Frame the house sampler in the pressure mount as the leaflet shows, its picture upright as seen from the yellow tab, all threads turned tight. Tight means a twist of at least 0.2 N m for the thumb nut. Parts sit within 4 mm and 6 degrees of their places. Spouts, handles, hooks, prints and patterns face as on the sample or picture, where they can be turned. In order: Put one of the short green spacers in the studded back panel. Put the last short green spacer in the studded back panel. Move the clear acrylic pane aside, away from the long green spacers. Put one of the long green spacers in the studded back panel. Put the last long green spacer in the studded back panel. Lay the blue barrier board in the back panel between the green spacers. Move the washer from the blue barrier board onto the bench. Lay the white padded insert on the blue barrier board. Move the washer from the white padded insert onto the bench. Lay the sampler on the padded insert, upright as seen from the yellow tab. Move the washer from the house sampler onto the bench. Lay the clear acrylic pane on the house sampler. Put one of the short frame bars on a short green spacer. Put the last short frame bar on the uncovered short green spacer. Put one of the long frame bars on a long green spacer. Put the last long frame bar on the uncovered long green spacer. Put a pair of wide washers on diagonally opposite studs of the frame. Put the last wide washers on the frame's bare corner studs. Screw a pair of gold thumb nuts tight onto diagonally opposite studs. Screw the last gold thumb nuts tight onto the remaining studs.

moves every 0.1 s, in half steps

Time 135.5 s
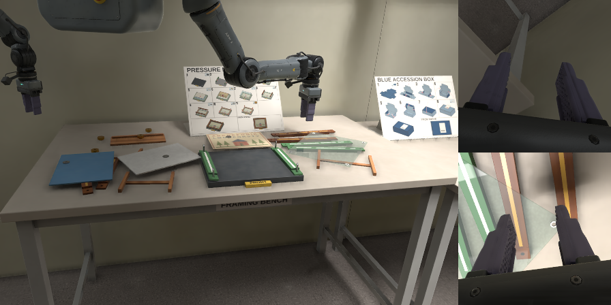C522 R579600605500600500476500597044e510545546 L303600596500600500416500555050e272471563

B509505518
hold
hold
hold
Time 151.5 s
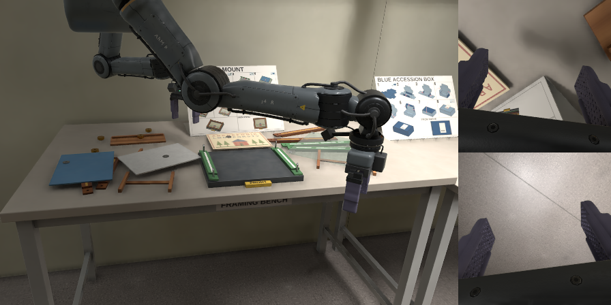C522 R574600429500600501553499585094e487542455 L460599580501600499418501557094e378552614

B500500477
B500500486
B500500494
hold
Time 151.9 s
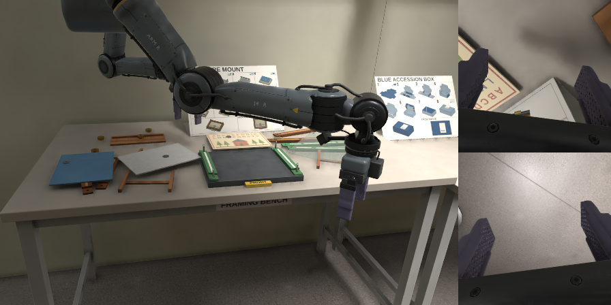C522 R570600423500600501556499583094e484542451 L462599578501600499420501560094e383552616

hold
hold
hold
R500496520500496500500 L521498504500504498500
R498492547500490500500 L544494508501508494500
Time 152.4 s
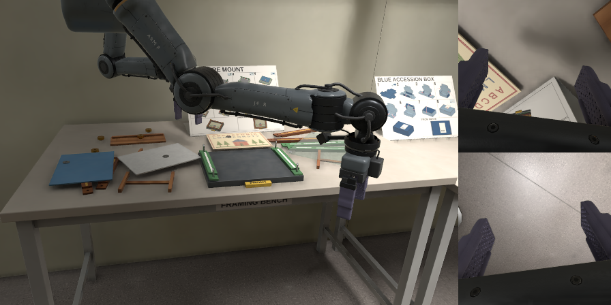C522 R570600425500600501555499583094e483542452 L464599578501600499421502561094e384553615

R499488573500484500500 L572490513501514492500
R499484592500480498500 L591486518500518490500
R500482600500478498500 L601484518500520488500
R500482602500478498500 L603486520502520487500
